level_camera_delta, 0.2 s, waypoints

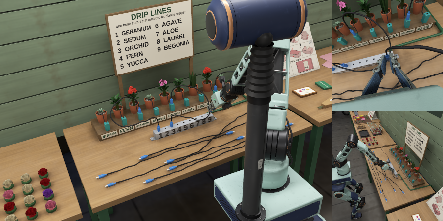R 157 880 1452, -28 71 65, 91 -2 41, 12. Base. Camera 984, -4 52 85, 100 8 0

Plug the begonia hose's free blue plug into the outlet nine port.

R489513526501500500488
